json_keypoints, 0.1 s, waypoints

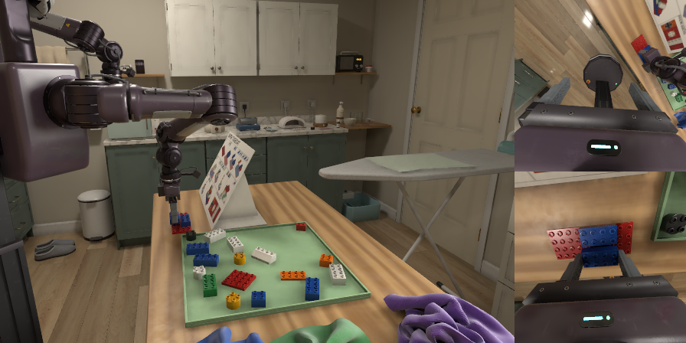R 376 -161 40, 0 0 -100, -71 -71 0, 63. L 370 66 370, 0 0 -100, 0 -100 0, 110. Base. Camera -440 -956 497, 84 48 -27, 49 -87 -1
{"right": {"points": [375.1, -160.4, 160.4, 404.7, -131.3, 40.5, 346.5, -189.8, 40.3]}, "left": {"points": [369.8, 66.0, 489.7, 369.7, 1.2, 369.6, 369.7, 131.2, 369.8]}, "base": [0.0, 0.0, 0.000]}

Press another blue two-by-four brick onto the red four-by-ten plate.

{"right": {"points": [375.0, -161.0, 153.6, 402.0, -134.7, 33.8, 349.4, -187.5, 33.5]}, "left": {"points": [370.1, 66.0, 489.5, 370.0, 1.1, 369.5, 370.0, 131.1, 369.6]}, "base": [0.0, -0.1, 0.000]}
